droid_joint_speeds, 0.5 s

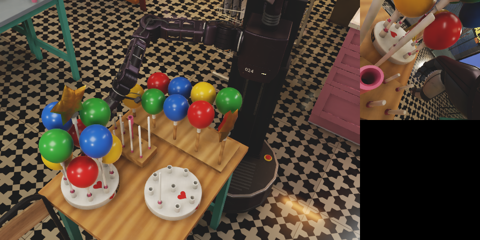R joints 107 80 -124 90 54 -46 48, 495 -515 133, 1 -19 -98, 93 -36 8, 23, tips 13 21 104, 20 57 105, 5 57 105, -8 34 55, -18 32 50. Torso joints 600. Base. Camera 1314 43 1204, -65 -20 -74, -34 94 4

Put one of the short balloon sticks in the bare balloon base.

[-0.19, -0.07, -0.03, -0.14, -0.05, 0.21, 0.11, 0.89, 0.000, 0.011, 0.001, -0.001, -0.013, 0.001, 0.000, -0.016, 0.000, 0.000, 0.000, 0.000, 0.000, 0.000, 0.000, 0.000, 0.000, 0.000, 0.000]
